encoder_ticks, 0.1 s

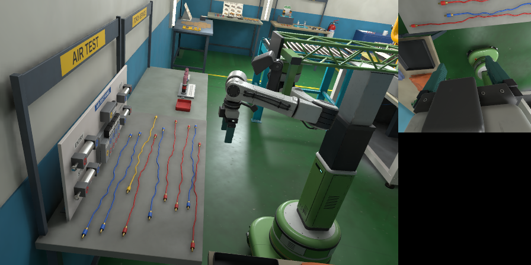R joints -100 97 78 115 -101 -98 -16, 605 252 352, 0 0 -100, 0 -100 0, 94. Torso joints 521. Base. Camera 859 1335 953, -11 -87 -49, -99 6 12
905,3151,2938,3353,895,937,1868,94,521,0,0,2048

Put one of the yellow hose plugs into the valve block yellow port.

906,3151,2938,3354,895,937,1868,94,521,38,16,2034
